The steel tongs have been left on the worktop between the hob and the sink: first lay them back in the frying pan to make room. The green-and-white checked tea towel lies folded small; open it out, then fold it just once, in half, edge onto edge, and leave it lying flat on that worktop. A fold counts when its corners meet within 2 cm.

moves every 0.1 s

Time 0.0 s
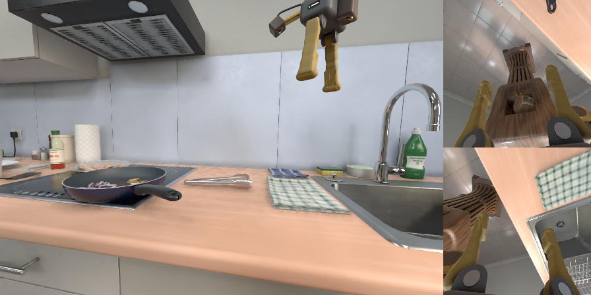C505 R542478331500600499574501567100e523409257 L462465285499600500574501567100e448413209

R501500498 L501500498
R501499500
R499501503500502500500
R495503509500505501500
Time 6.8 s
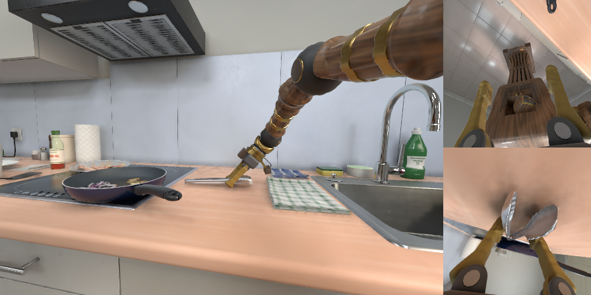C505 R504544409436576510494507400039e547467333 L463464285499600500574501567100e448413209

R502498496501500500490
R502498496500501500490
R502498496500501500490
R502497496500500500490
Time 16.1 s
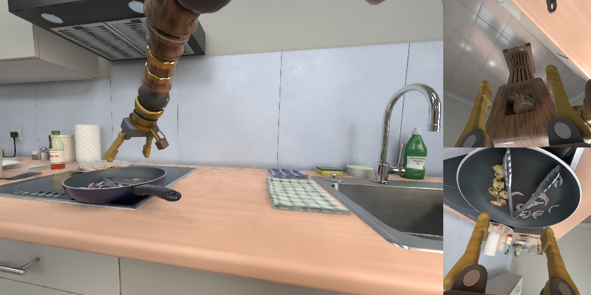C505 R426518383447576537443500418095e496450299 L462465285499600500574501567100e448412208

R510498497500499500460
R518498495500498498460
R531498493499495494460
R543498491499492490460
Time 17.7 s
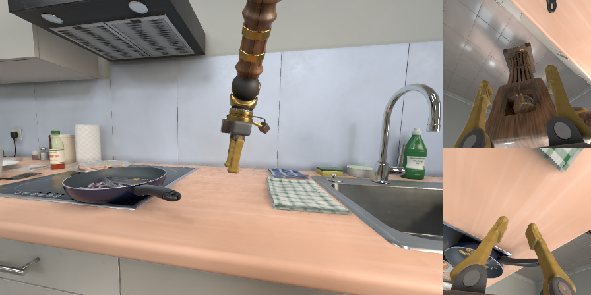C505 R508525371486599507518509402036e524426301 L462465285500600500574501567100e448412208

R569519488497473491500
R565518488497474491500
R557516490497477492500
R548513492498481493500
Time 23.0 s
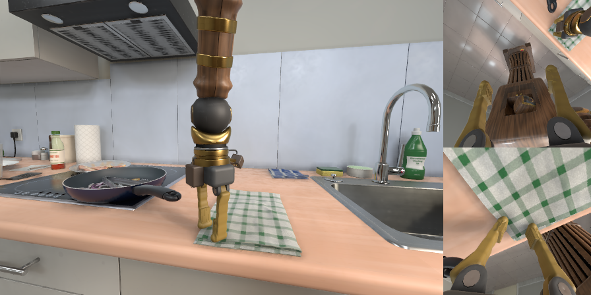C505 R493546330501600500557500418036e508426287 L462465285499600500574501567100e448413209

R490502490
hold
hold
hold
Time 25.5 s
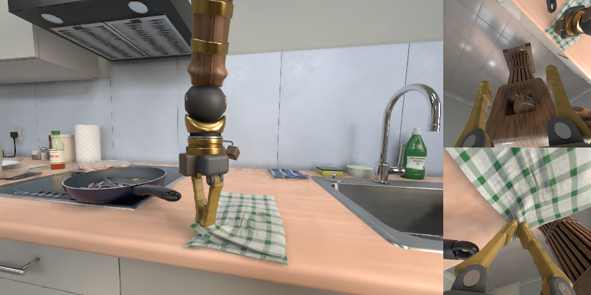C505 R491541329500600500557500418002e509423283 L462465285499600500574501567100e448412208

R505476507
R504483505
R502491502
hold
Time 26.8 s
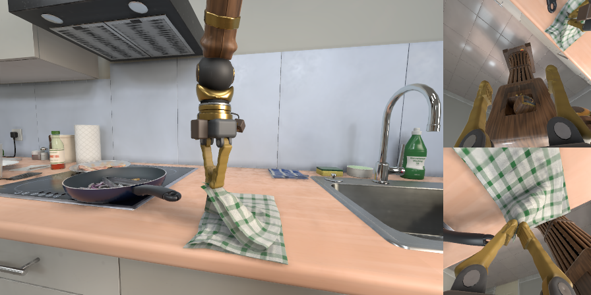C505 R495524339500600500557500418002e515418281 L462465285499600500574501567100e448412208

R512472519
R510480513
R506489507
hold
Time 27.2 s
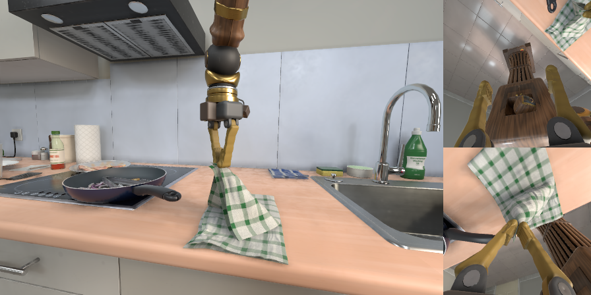C505 R498517344500600500557500418002e518417281 L462465285499600500574501567100e448412208

R501498500
hold
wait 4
R500500498
hold
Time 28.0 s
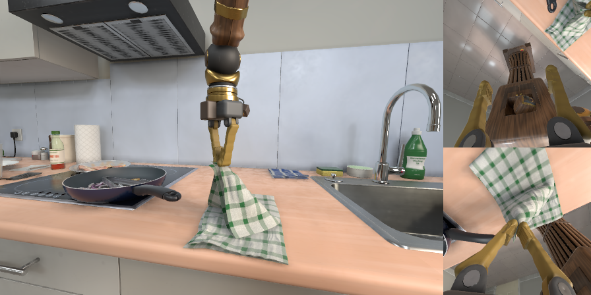C505 R498516345500600500557500418002e518417282 L462465285499600500574501567100e448412208

hold
R501499499
hold
R501499498
R500502496
R498507492
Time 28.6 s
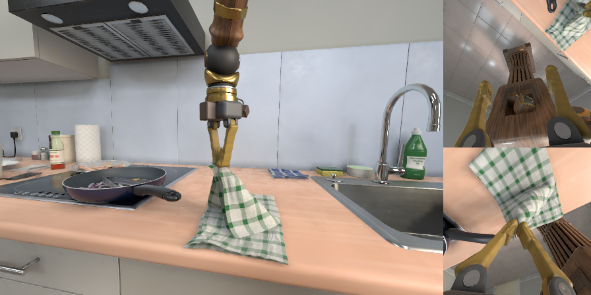C505 R498517345500600500557500418002e517417281 L462465285499600500574501567100e448412208

R496514485
R493521479
R491526475
R490529473
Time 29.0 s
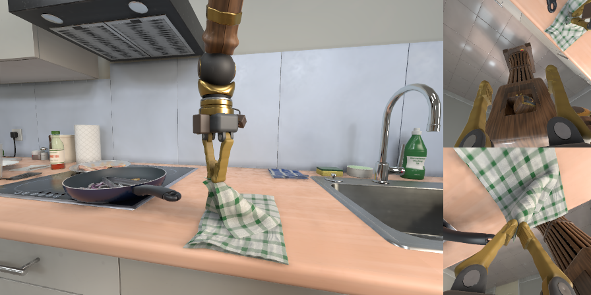C505 R495525338501600500557500418002e515418280 L462465285499600500574501567100e448412208

R490530474
R491530476
R492528481
R494528485
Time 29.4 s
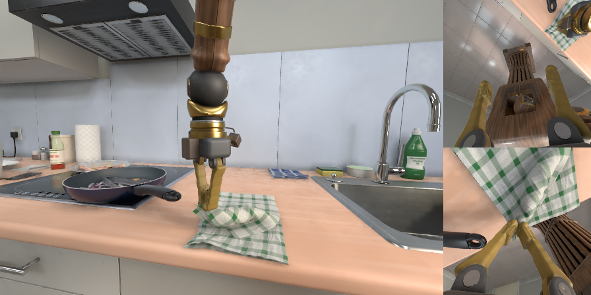C505 R492534331501600500557500418002e510421280 L462465285499600500574501567100e448412209

R495526489
R496524491
R497518493
R498513494
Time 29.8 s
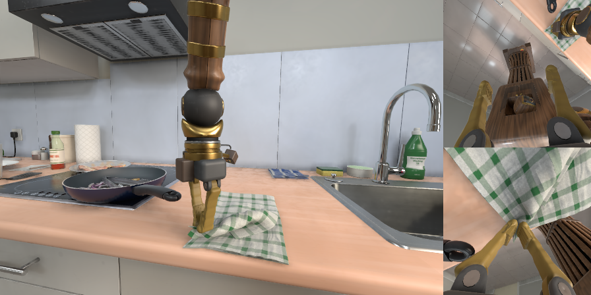C505 R490543327501600500557500418002e507425283 L462465285499600500574501567100e448412208

R500507496
hold
hold
hold
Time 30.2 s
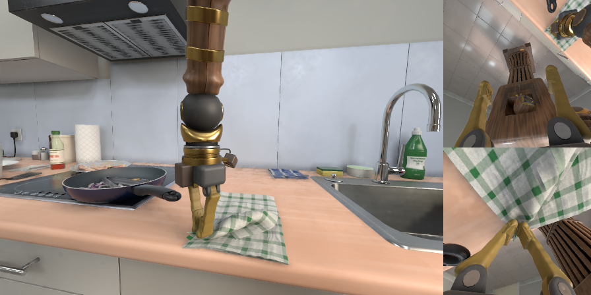C505 R490545327501600500557500418002e507426284 L462465285499600500574501567100e448412208

R501498499500500500530
R501497499
R501495499
R501493499
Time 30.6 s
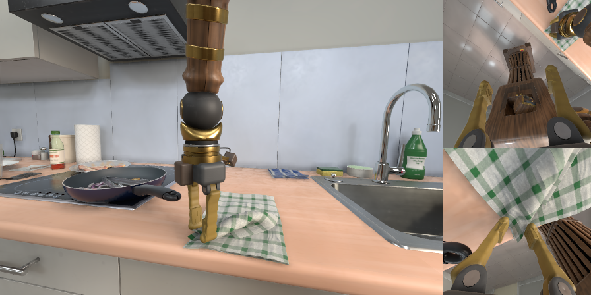C505 R490544327501600500557499418032e507425284 L462465285499600500574501567100e448412208

R501493499
R501493499
R501494499
R501495499
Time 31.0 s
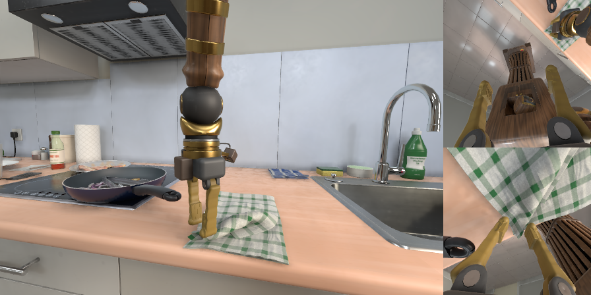C505 R490542327501600500557500418032e507424282 L462465285499600500574501567100e448412208

hold
R501498499
hold
hold
R502499499500500500486
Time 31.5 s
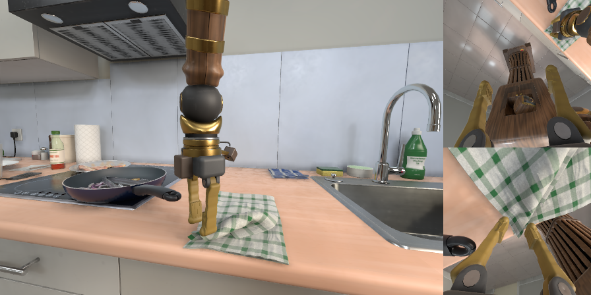C505 R490541327501600500557499418031e507424282 L462465285499600500574501567100e448412208

R503500500
hold
R504502501
R503504501
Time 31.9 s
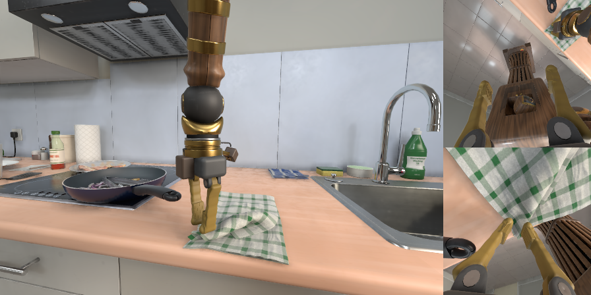C505 R490542328501600500557499418018e508424282 L462465285499600500574501567100e448412208

R503507500
R502509499
R501509499
R501506499
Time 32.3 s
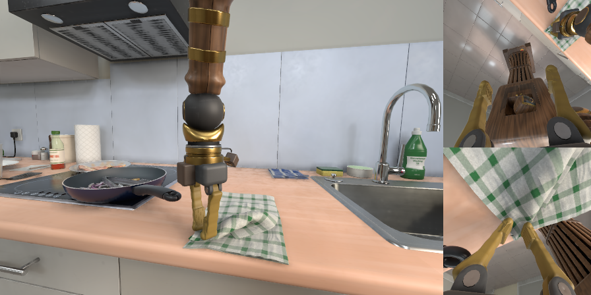C505 R491545328501600500557499418018e507426285 L462465285499600500574501567100e448412208

R501502499
hold
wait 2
R501501499
R501502499
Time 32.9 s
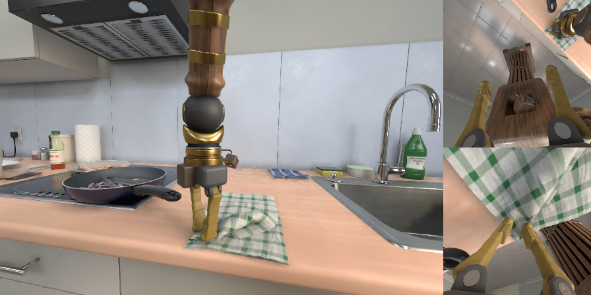C505 R491545328501600500557499418018e507426285 L462465285499600500574501567100e448412208

R501503499
hold
hold
R501499498
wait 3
R502500499500500500516
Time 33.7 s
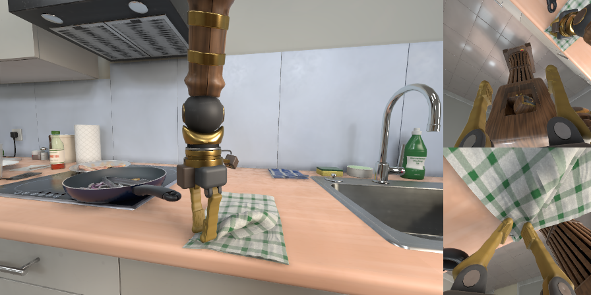C505 R491546328501600500557499418018e507426285 L462465285499600500574501567100e448412208

R502501499
hold
R501502499
hold
hold
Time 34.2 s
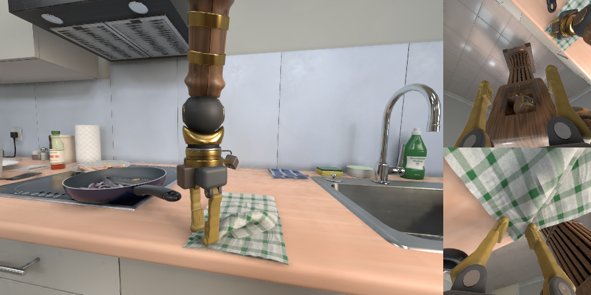C505 R491546328501600500557500418034e507426286 L462465285499600500574501567100e448413209

R501502499500500500466
hold
hold
R502502499
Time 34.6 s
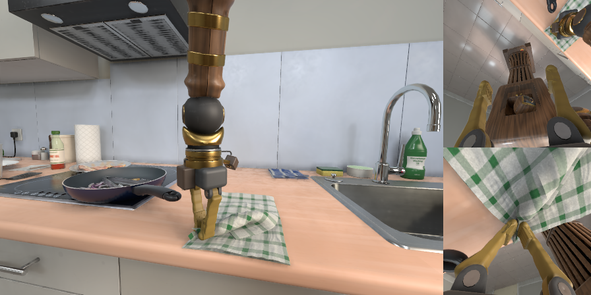C505 R491546328501600500557500418003e507426285 L462465285499600500574501567100e448412208

hold
R501501499
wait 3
R502498500
R502493502
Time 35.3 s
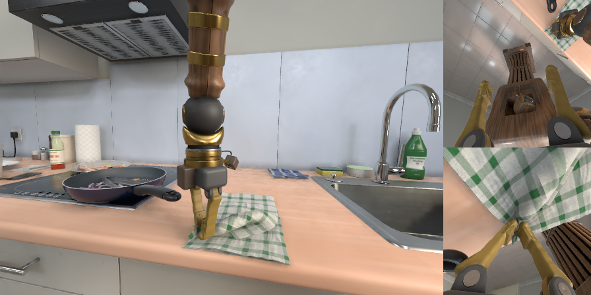C505 R491546328501600500557499418002e507426286 L462465285499600500574501567100e448412209

R504485505
R505478507
R506473508
R505473508
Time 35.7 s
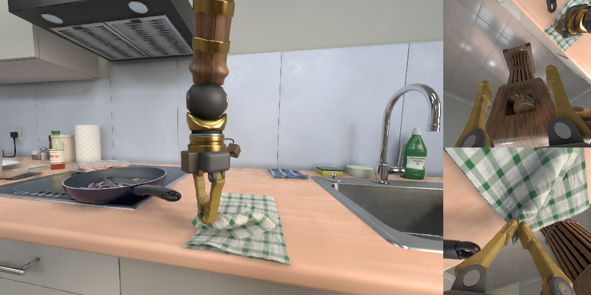C505 R492539331501600500557500418002e509423283 L462465285499600500574501567100e448412208

R504478507
R503484504
R503491502
hold
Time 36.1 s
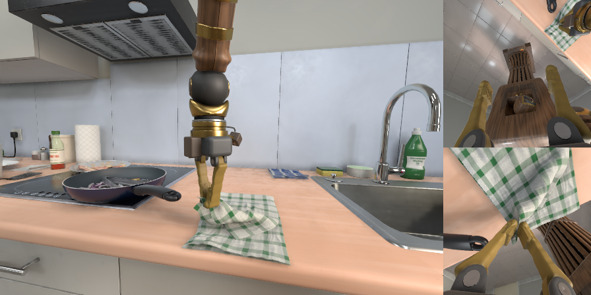C505 R493533332501600500557499418002e511421281 L462465285499600500574501567100e448412208

hold
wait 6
R501498499
R503492503
R505484509
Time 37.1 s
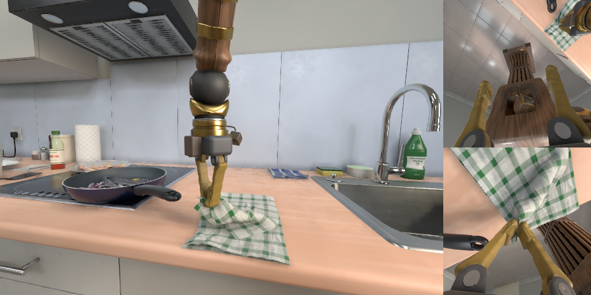C505 R493533333501600500557499418002e511421281 L462465285499600500574501567100e448412208

R509472517
R512462523
R514456527
R515455528
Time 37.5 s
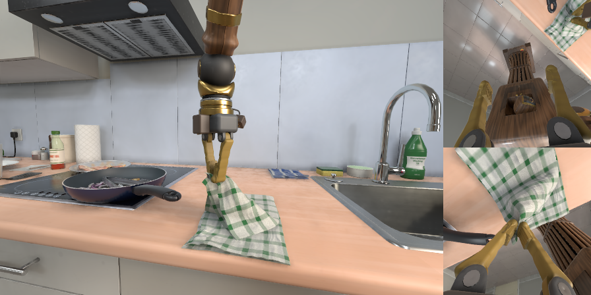C505 R496521340501600500557500418002e515418280 L462465285499600500574501567100e448412208

R513462523
R510471517
R506483509
hold
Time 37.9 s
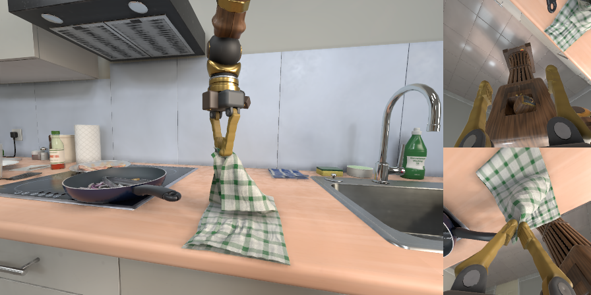C505 R499511348501600500557499418002e519416281 L462465285499600500574501567100e448412208

hold
hold
hold
hold
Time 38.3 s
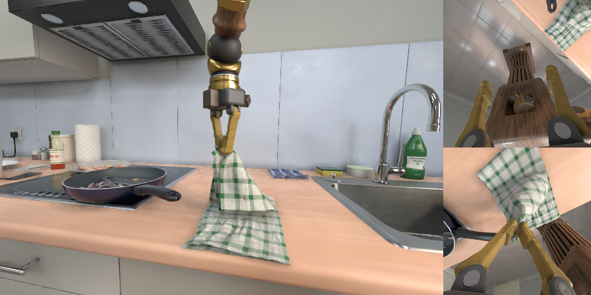C505 R500510348501600500557499418002e519416281 L462465285499600500574501567100e448412208

hold
hold
hold
hold
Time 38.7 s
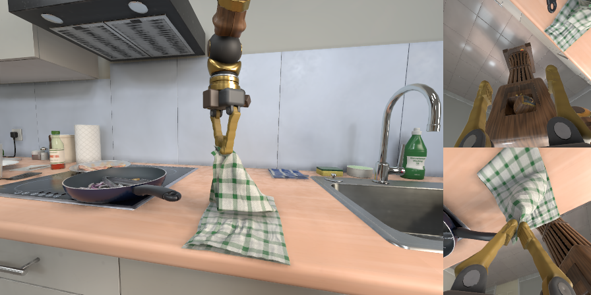C505 R499510348501600500557499418002e519416281 L462465285499600500574501567100e448412208

R499504495
R497510490
R494520482
R492528476
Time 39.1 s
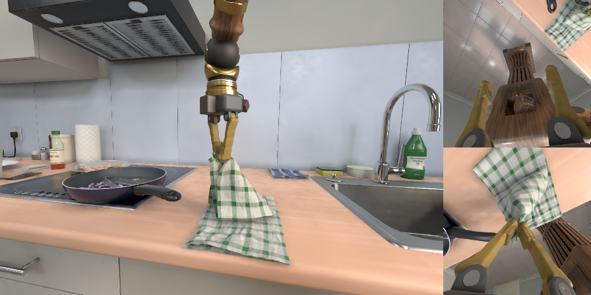C505 R498515344501600500557499418002e518416280 L462465285499600500574501567100e448412208

R490535471
R489538469
R489538470
R489537472
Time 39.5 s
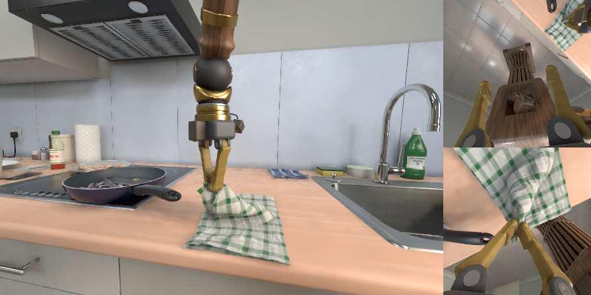C505 R494528334501600500557499418002e513419279 L462465285499600500574501567100e448412209

R491535477
R492533483
R494531487
R495528490
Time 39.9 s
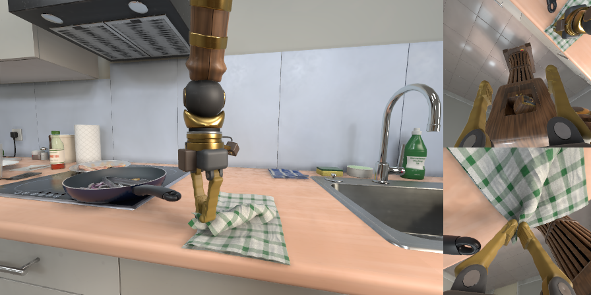C505 R491540329501600500557499418002e508423282 L462465285499600500574501567100e448412208

R496521493
R498515495
hold
R501503498
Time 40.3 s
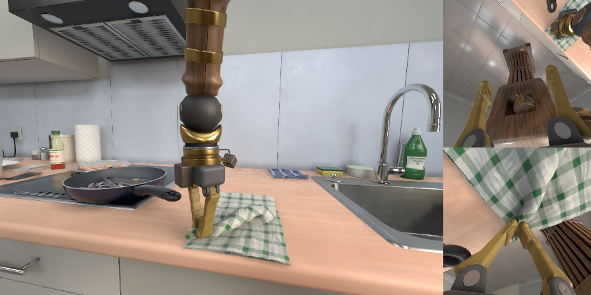C505 R490545327501600500557499418002e506426284 L462465285499600500574501567100e448412208

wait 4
R501500499
R501501499
hold
hold
hold
R501500499500500501534
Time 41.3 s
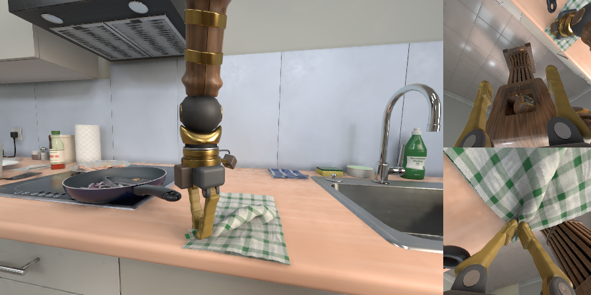C505 R490545327501600500557499418002e506426285 L462465285499600500574501567100e448412209

hold
hold
hold
hold
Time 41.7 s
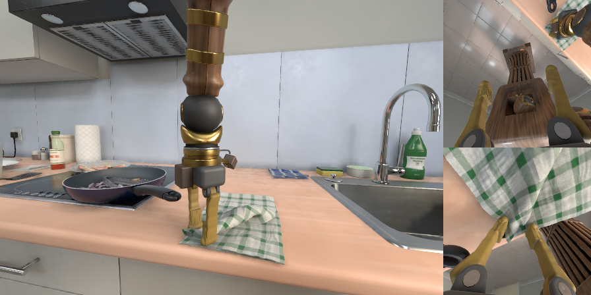C505 R490545327500600500557500418036e507426285 L462465285499600500574501567100e447413209

hold
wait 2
R501495498
R502491498
R502490498
